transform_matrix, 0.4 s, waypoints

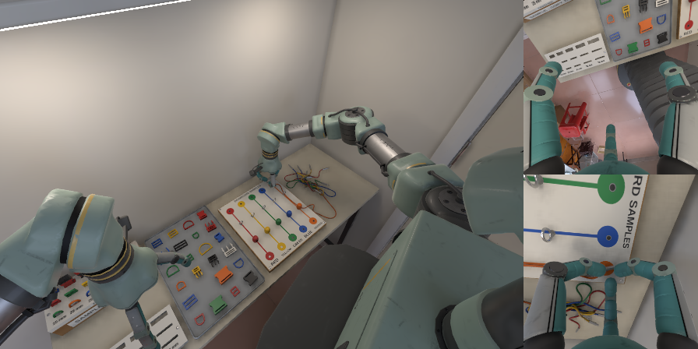R 548 -386 794, 0 1 -100, 80 -60 0, 15, tips 0 -17 132, 13 6 132, -13 8 132. L 405 171 1070, 0 0 -100, 0 -100 0, 142, tips 0 82 147, 71 -41 147, -71 -41 147. Base. Camera 159 149 1537, 43 -54 -73, -78 -62 -1
right matrix: 0.604 0.797 0.000 0.548 0.797 -0.604 0.007 -0.386 0.005 -0.004 -1.000 0.794; gripper: 0.015; thumb: 0.000 -0.017 0.132; index: 0.013 0.006 0.132; middle: -0.013 0.008 0.132
left matrix: 1.000 0.000 -0.002 0.405 0.000 -1.000 0.001 0.171 -0.002 -0.001 -1.000 1.070; gripper: 0.142; thumb: 0.000 0.082 0.147; index: 0.071 -0.041 0.147; middle: -0.071 -0.041 0.147
base: 0.000 0.000 0.000

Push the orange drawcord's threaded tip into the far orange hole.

right matrix: 0.926 0.378 -0.003 0.538 0.378 -0.926 0.003 -0.384 -0.002 -0.004 -1.000 0.796; gripper: 0.016; thumb: 0.000 -0.016 0.132; index: 0.014 0.008 0.132; middle: -0.013 0.008 0.133
left matrix: 1.000 0.000 -0.003 0.405 0.000 -1.000 0.001 0.171 -0.003 -0.001 -1.000 1.071
